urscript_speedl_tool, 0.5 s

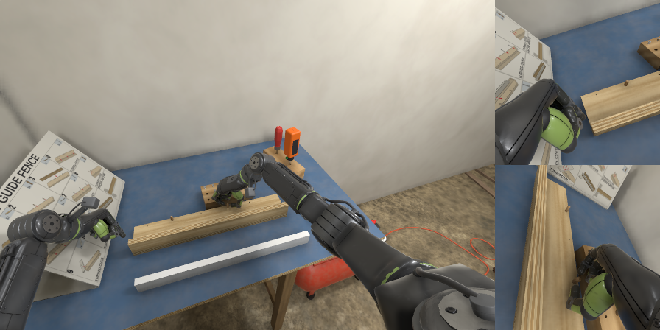R -68 627 546, -4 100 -2, -98 -4 19, 10, tips 18 29 106, 18 64 108, 7 44 71, -10 41 63, -21 39 57. L -365 579 395, 44 90 3, 34 -13 -93, 0, tips 21 -44 80, 17 -47 124, 6 -44 75, -10 -40 66, -22 -38 59. Base. Camera 1448, 0 63 78, 100 0 0

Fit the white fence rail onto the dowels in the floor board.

speedl(in_tool([0.005, 0.004, -0.126, 0.00, 0.00, 0.00]), a=5) # right
rq_move(233) # right
set_thumb([0.000, 0.002, 0.000]) # right
set_index([0.001, -0.002, 0.000]) # right
set_middle([0.000, 0.000, 0.000]) # right
set_ring([0.000, -0.002, 0.005]) # right
set_little([-0.001, 0.000, 0.003]) # right
speedl(in_tool([0.000, 0.000, 0.000, 0.00, 0.00, 0.00]), a=5) # left
rq_move(255) # left
set_thumb([0.000, 0.000, 0.000]) # left
set_index([0.000, 0.000, 0.000]) # left
set_middle([0.000, 0.000, 0.000]) # left
set_ring([0.000, 0.000, 0.000]) # left
set_little([0.000, 0.000, 0.000]) # left
set_base([0.000, 0.000, 0.000])
